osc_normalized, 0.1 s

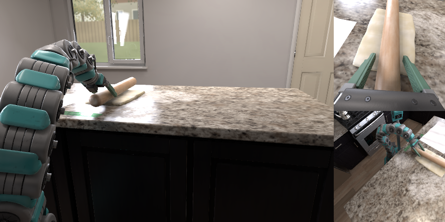R 384 365 959, 54 57 -61, 74 -67 3, 68. Camera 99 -583 1150, 51 82 -27, 85 -53 -1

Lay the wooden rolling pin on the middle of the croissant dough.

[0.000, 0.000, 0.000, 0.000, 0.000, 0.000, -0.89]
